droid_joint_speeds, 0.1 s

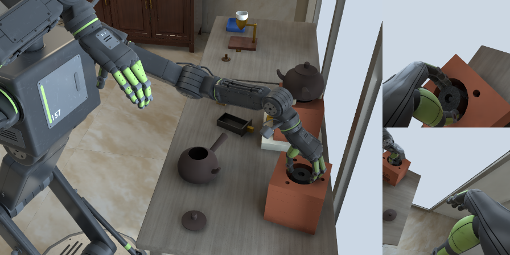R joints 140 34 -86 113 -75 96 -99, 353 -80 504, 0 0 -100, 100 0 0, 96, tips 15 -12 123, 21 106 124, 4 106 125, -13 107 122, -28 104 102. L joints 64 19 -39 51 38 -66 8, 709 218 155, 1 1 -100, -99 13 -1, 45, tips 15 -16 124, 24 -76 125, 7 -77 126, -10 -43 56, -22 -41 51. Torso joints 460. Base. Camera 810 -683 984, -35 71 -62, 90 44 0

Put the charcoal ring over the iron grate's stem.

[0.00, 0.00, 0.00, 0.00, 0.00, 0.00, 0.00, 0.00, 0.000, 0.000, 0.000, 0.000, 0.000, 0.000, 0.000, 0.000, 0.000, 0.000, 0.000, 0.000, 0.000, 0.000, 0.000, 0.00, 0.00, 0.00, -0.01, 0.00, 0.00, 0.00, 0.51, 0.000, 0.033, 0.001, -0.001, -0.021, -0.001, 0.000, -0.020, 0.000, 0.000, 0.000, 0.000, -0.004, 0.010, 0.000, 0.000, 0.000, 0.000, 0.00]
